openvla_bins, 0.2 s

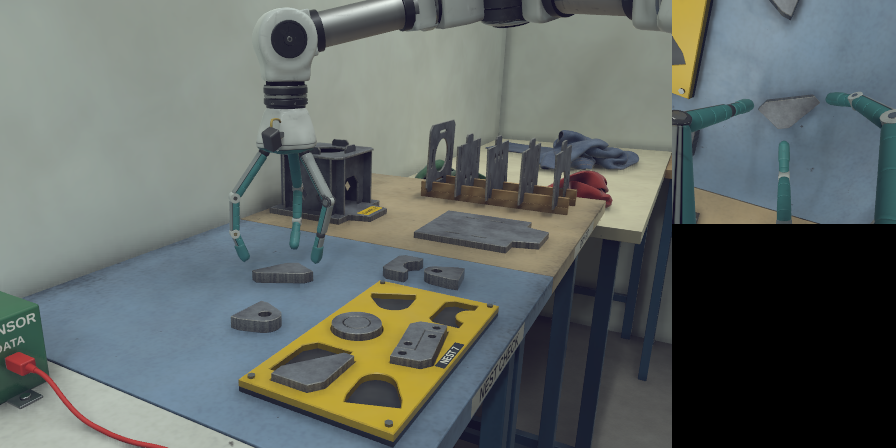R -68 35 870, 0 96 28, -78 -17 60, 85, tips 0 -49 199, 56 32 199, -27 16 200. Base. Camera 1185, 0 -96 -28

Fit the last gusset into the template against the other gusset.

128 128 128 128 128 128 122 128 128 128 128 128 128 128 128 128 128 128 128
